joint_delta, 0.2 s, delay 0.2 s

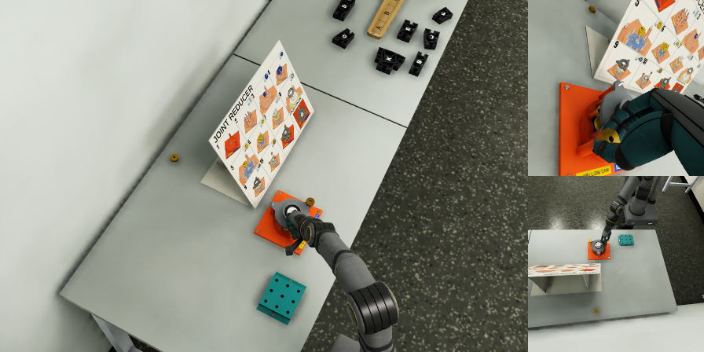R joints 19 14 -25 120 25 11 -21, 403 -290 78, 0 0 -100, 73 -68 0, 15, tips 18 26 104, 19 53 105, 3 54 105. Torso joints 534. Base. Camera 212 411 1598, 20 -47 -86, -89 -46 4

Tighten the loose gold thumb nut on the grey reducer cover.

R197570209495378525831486t499522491i497484494m500490496 B500500500
